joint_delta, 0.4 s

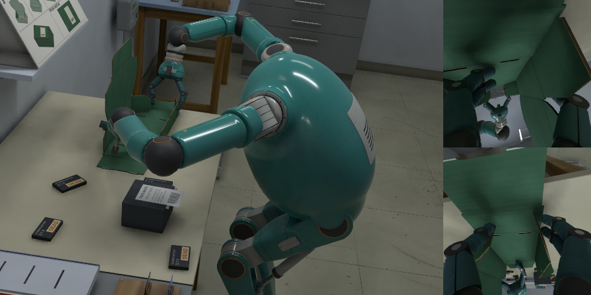R joints 100 85 -62 120 105 -70 -123, 466 -176 37, 1 36 -93, -100 0 -1, 78, tips 0 -48 146, 12 47 147, -12 48 147. L joints 82 85 -56 121 -78 31 48, 519 111 37, 29 -74 -60, 95 16 26, 72, tips 0 46 145, 12 -44 147, -12 -44 147. Torso joints 294. Base. Camera -104 1819 972, 15 -87 -46, -97 -23 11

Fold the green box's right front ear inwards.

R540405478431496492477499t500499500i500500500m500498500 L495496489501468488509503t500498500i500490501m500500500 T498 B500500500
